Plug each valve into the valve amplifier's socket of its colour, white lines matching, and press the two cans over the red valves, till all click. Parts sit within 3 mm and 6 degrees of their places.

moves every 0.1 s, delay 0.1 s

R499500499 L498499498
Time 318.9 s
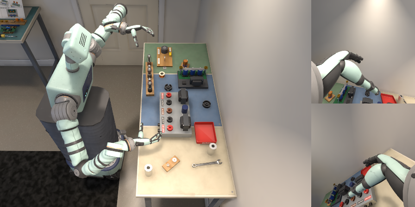C553 R496743394538512592590518461080t513490603i518589604m503590605e409791360 L487694500559546434420535452080t513510603i518411604m503411605e444705585

R498497499e499493496 L497497498
R497491498500500499500e491480488 L497491498e491497508
R497484498e486468484 L496484498500500499500e489490508
R497479499e487460485 L496478497e487484508
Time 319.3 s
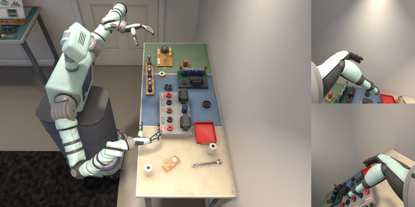C553 R496740394538512592590517461080t513490603i518589604m503590605e407788358 L486691500559546434420535452080t513510603i518411604m503411605e443704585

R498475499e489456486 L497474498e486481507
R499474498e492456487 L498473498e487481507
R499478498e494462491 L499476498e488483507
R499483498e496469496 L500482498e488485508
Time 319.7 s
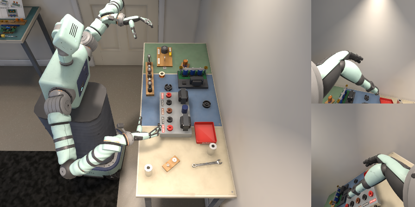C553 R495728394538512592590517461080t513490603i518589604m503590605e401769351 L485680500560545434420535452080t513510603i518411604m503411605e440694585

R499481498e497469496 L500481498e488485508
R499482498e497469496 L499481498e489485508
R499482498e497469496 L499481498e489485508
R499482498e498469497 L500481498e489485508
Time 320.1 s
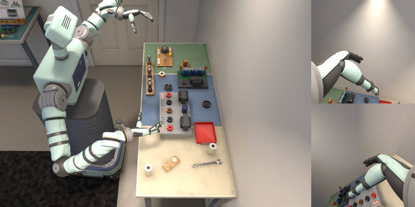C553 R496720394538512592590517461080t513490603i518589604m503590605e397756349 L486671500560546434420535452080t513510603i518411604m503411605e438685585

R500483498e498469497 L500481498e490485508
R500482499e498466496 L500481498e490484508
R500481498e498465495 L500481498e490484508
R499485498e497467496 L500484498e490486508
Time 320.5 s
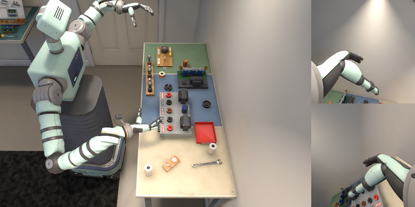C553 R496711394538512592590517461080t513490603i518589604m503590605e395742347 L486663500560546434420535452080t513510603i518411604m503411605e436676585

R499492498500500501500e497473496 L500490497e491490509
Re499482497 L500497497500500501500e493498508
L500500498
R500500498
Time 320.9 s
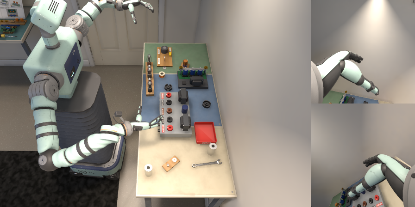C553 R496708394538512592590517461080t513490603i518589604m503590605e392731346 L487660500559546434419535452080t513510603i518411604m503411605e436670585

hold
hold
hold
L497501497500501501500
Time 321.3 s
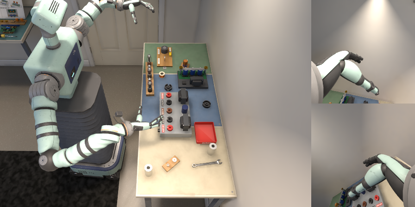C553 R496708394538512592590518461080t513490603i518589604m503590605e392731346 L487660500559546434419535452080t513510603i518411604m503411605e436670585

L498505494498502503500
L498511491496504507500
L497517489493506512500
L494521486490507516500e496513510
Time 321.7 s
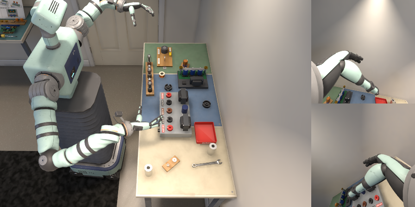C553 R496708394538512592590518461080t513490603i518589604m503590605e393731346 L486663497552547429415526454080t513510603i518411604m503411605e437672585

L491525483488509519500e496514509
L488527480485510523500e498518510
L484527479481511528500e498521510
L480527479478511533500e496523512
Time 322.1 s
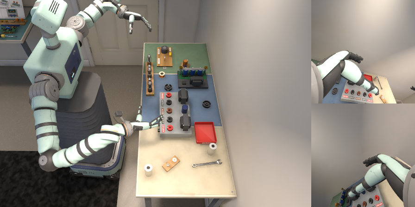C553 R496708394538512592590517461080t513490603i518589604m503590605e393731346 L482675490527543414407488465080t513510603i518411604m503411605e439677585

L476524479475510537500e496526512
L474517480472509541500e496528511
L474509483469508546500e495531512
L476500487467505551500e492532513
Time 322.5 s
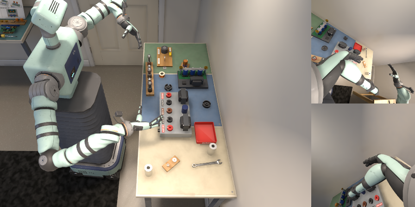C553 R496708394538512592590518461080t513490603i518589604m503590605e392731346 L472683482499516401424436490080t513510603i518411604m503410605e441687587

L481493493466503555500e491536512
L490485500464502559500e487537514
L501482508463500562500e484539514
L513481516463498565500e482540513
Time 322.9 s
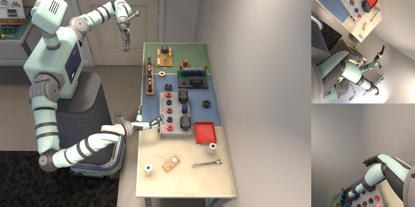C553 R496708394538512592590518461080t513490603i518589604m503590605e393732346 L465679480505462408495408538080t513510603i518411604m503410605e439701590

L524485524462497567500e480542511
L534494533462496568500e476543510
L542506540462496569500e472542510
L544519544462496569500
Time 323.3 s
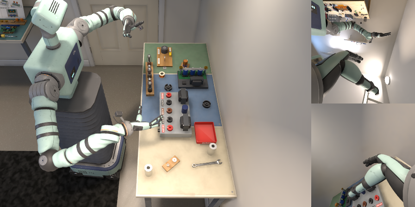C553 R496708394538512592590518461080t513490603i518589604m503590605e393732346 L477672492561449439558477578080t513510603i518411604m503410605e432715594

L543532547462495567500
L538544548463494565500
L530554547463493563500e462528508
L520561544464493560500e462526506
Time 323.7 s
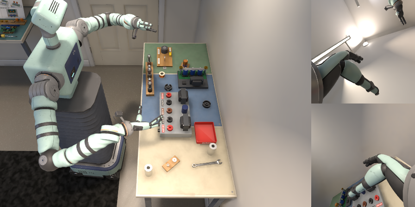C553 R496708394538512592590518461080t513490603i518589604m503590605e392731346 L498691517591513460515579559080t513510603i518411604m503410605e420729597

L509564539466493556500e461521506
L499563534468492552500e462515506
L491559529471492548500e463510506
L484554524473493544500e465506505
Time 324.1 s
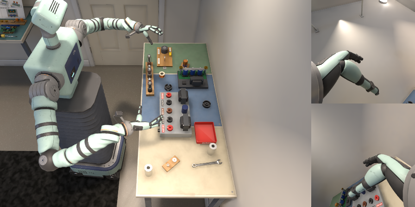C553 R496708394538512592590518461080t513490603i518589604m503590605e393732346 L500721534564557449440579512080t513510603i518411604m503410605e406739599

L480547519476493539500e467502505
L478539514479494534500e471499505
L478532510482495529500e475498504
L479526508486495525500e478498503
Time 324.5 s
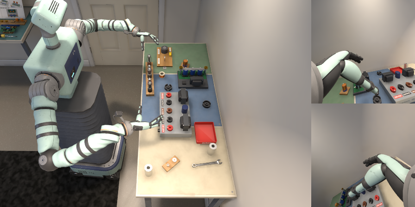C553 R496708394538512592590517461080t513490603i518589604m503590605e393731346 L492739541537563432409538485080t513510603i518411604m503410605e393742599

L482519505489496520500e482498503
L486513502491498514500e486498502
L490508501494499509500e490498501
L495503499498499505500e494498501
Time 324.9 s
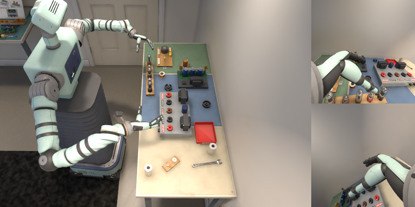C553 R496708394538512592590517461080t513490603i518589604m503590605e393732346 L483748544522557421403503475080t513510603i518411604m503410605e386742600

hold
L499499498
hold
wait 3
L499499496
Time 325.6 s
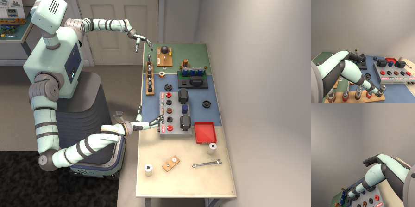C553 R496708394538512592590517461080t513490603i518589604m503590605e393731346 L483749545521557421403500475080t513510603i518411604m503410605e385742600

hold
L499499497
hold
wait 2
R498499498503500500500
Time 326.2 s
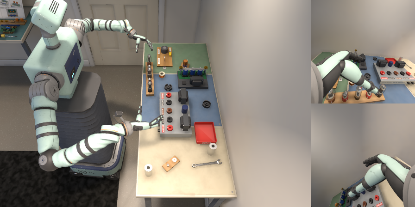C553 R496708394538512592590517461080t513490603i518589604m503590605e393731346 L483749544521558421403500475080t513510603i518411604m503410605e385742600

R497497500508499502500e501498499
R495494502516499504500e500497499
R494490502524499507500e499500500
R492487502531498509500e498501500
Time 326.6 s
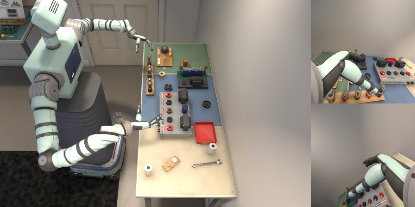C553 R495706395537501593590525464080t513490603i518589604m503590605e392732346 L483749544521558421403500475080t513510603i518411604m503410605e385742600

R491485500539497512500e496502500
R491483496546496515500e495502500
R492483491552496518500e493501499
R493485485558495522500e492502499
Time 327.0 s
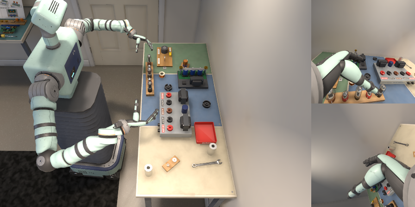C553 R492698395537456582583556492080t513490603i518589604m503590605e389734346 L483749544521558421403500475080t513510603i518411604m503410605e385742600

R495488479563494525500e491501499
R497495473567493528500e490500499
R499505469571491530500e489501499
R501516468574491531500
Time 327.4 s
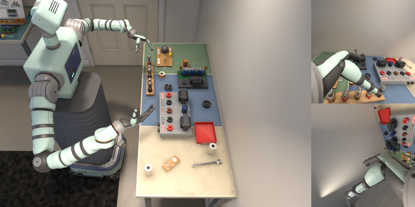C553 R491692385559422523556559558080t513490603i518589604m503590605e384737346 L483749544521558421403500475080t513510603i518411604m503410605e385742600

R501527470576491533500
R499536476578491533500
R496543482578493533500
R493547490576494533500
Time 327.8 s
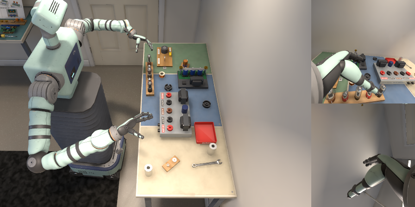C553 R492704371590474465532483593080t513490603i518589604m503590605e377738347 L483749544521558421403500475080t513510603i518411604m503410605e385742600

R489549498574496533500
R485548506571498532500
R481544512567500531500
R479538516562501530500
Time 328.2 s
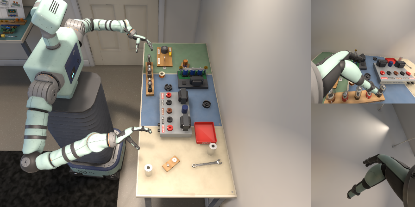C553 R489725370586547481550426545080t513490603i518589604m503590605e370739347 L482749544521558421403500475080t513510603i518411604m503410605e385742600

R478533517555502529500
R477527518548503527500
R478521518542504525500e494504503
R481516516535503522500e496505503
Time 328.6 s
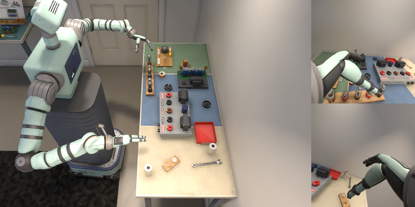C553 R477743381554572543584452474080t513490603i518589604m503590605e364739347 L482749544521558421403500475080t513510603i518411604m503410605e385742600

R484511513528502518500e498502502
R487508509520502514500e499501501
R491505505513501510500e501501501
R495503501507500505500
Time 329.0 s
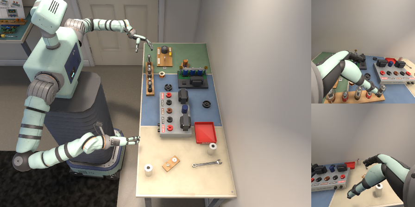C553 R469748388538560571590493458080t513490603i518589604m503590605e361740349 L482749544521558421403500475080t513510603i518411604m503410605e385742600

R498501499502500502500
hold
hold
hold
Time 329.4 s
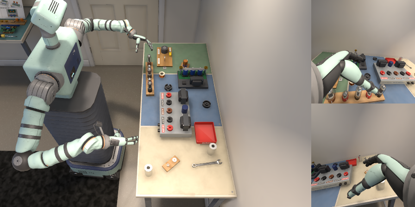C553 R468749390535557574590500457080t513490603i518589604m503590605e361739349 L482749544521557421403500475080t513510603i518411604m503410605e385742600

hold
R499501497
R499501496
hold
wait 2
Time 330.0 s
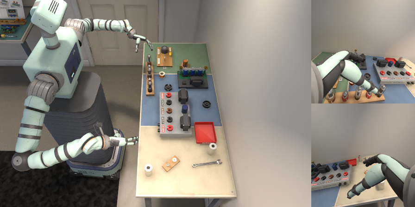C553 R468749389535558574590500457080t513490603i518589604m503590605e361739349 L482749544521558421403500475080t513510603i518411604m503410605e385742600

B500496501
B502485503
B503472506
R499503491 B504461509
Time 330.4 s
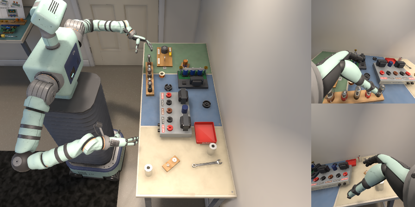C553 R469748387534558574591500458080t513490603i518589604m503590605e361739346 L482749542521557421403500474080t513510603i518411604m503410605e385742597

B506452511
B507444513
B507439512
B507438514
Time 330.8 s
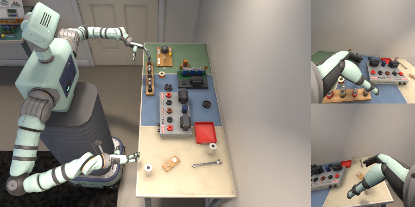C553 R471749365532557576592500461080t513490603i518589604m503590605e366739325 L479747520524558422404501471080t513510603i518411604m503410605e381742577

B507441514
B506447512
B505455510
B504466508
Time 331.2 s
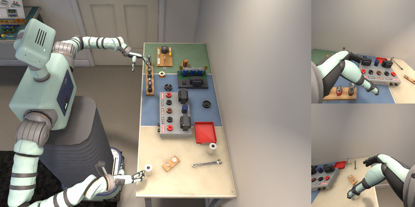C553 R477749344529557577594500465080t513490603i518589604m503590605e373739298 L479748500527558423406500467080t513510603i518411604m503410605e377742551

B502477506
B501489503
hold
hold
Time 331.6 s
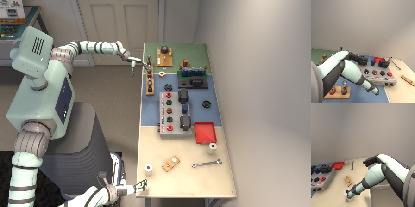C553 R479749336527557577594500466080t513490603i518589604m503590605e377739287 L479748492528558423406500465080t513510603i518411604m503410605e376742540

hold
hold
R500502498
hold
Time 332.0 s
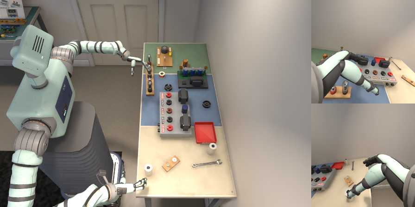C553 R479749337528557577594500466080t513490603i518589604m503590605e377739288 L479748493528558423406500465080t513510603i518411604m503410605e376742540

hold
L499504507500497500500t500499500i500501500m500502500
L499507512500492500500t500493501i500507501m500507500
L499510518499487500500t500489501i500512501m500512500
